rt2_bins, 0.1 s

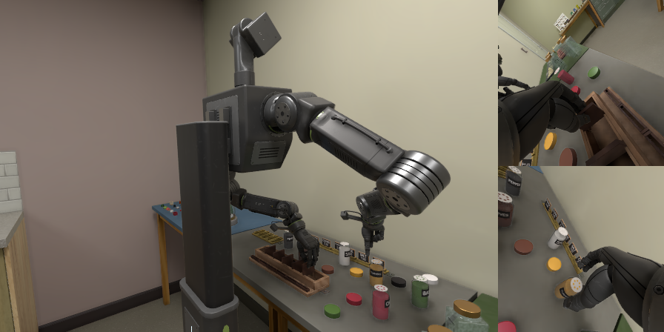R 374 -222 958, 0 0 -100, 87 50 0, 58, tips 13 4 105, 20 74 106, 5 75 105, -8 34 56, -18 33 50. L 236 -84 891, 5 -8 -100, 3 100 -8, 0, tips 13 -33 103, 19 -45 105, 6 -45 105, -8 -34 52, -15 -29 52. Base. Camera -426 -726 1341, 55 83 -11, 83 -56 -3

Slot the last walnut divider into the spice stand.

0 128 128 128 128 128 128 71 128 128 128 128 128 128 128 128 128 128 128 128 128 128 128 129 128 126 128 131 128 253 128 128 128 128 128 128 128 128 128 128 128 128 128 128 128 128 128 128
